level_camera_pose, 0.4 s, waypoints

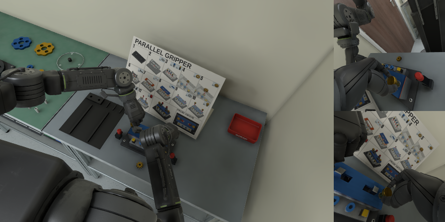R 40 777 378, 0 100 0, 57 0 82, 11, tips 13 22 104, 12 55 105, 6 36 57, -8 33 51, -18 33 46. L -91 776 436, 1 100 0, -51 1 86, 10, tips 13 -24 105, 12 -56 105, 6 -37 57, -8 -33 51, -18 -33 46. Base. Camera 876, 5 84 54, 100 -6 0
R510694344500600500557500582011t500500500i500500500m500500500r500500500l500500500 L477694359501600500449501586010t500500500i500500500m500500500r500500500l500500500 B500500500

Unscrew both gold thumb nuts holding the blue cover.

R510694344500600500472500596000t502518494i503484495m500500497r500500498l500501498 L477694359500600500401500514000t500481493i502516495m500500497r500500498l500499498
